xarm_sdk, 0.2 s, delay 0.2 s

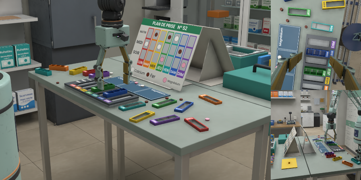R 676 232 70, 0 0 -100, -100 1 0, 118. Base. Camera -242 -1112 546, 58 76 -30, 79 -61 -1
arm.set_servo_cartesian([675.7, 231.9, 69.8, -179.9, 0.1, -90.4])
arm.set_gripper_position(572)
base.move(0.0, 0.0, 0.0)

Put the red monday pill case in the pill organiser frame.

arm.set_servo_cartesian([711.1, 330.0, 72.5, -180.1, -0.2, -90.3])
base.move(-0.1, 0.1, 0.0)
